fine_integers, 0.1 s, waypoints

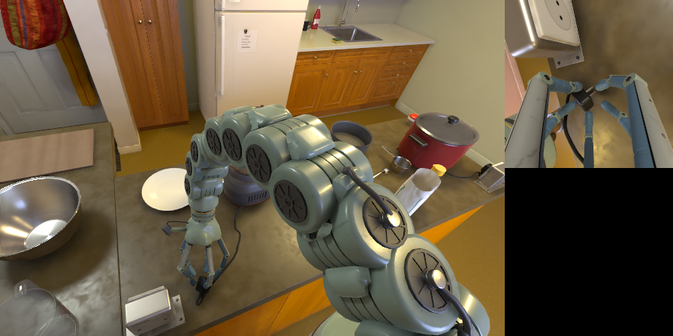R 363 -243 39, -3 41 -91, -66 -70 -29, 45, tips 0 -29 191, 27 -9 191, 17 23 191, -17 24 192, -28 -9 192. Camera 271 28 755, -2 -71 -70, -99 -7 10
36340,-24290,3882,-25743,9553,2522,4517,0,-2853,19148,2733,-888,19133,1666,2293,19128,-1733,2385,19171,-2777,-902,19165

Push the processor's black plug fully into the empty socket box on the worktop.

36379,-24057,3927,-25763,9561,1899,4491,0,-2871,19152,2748,-928,19140,1701,2304,19136,-1662,2326,19101,-2765,-931,19093
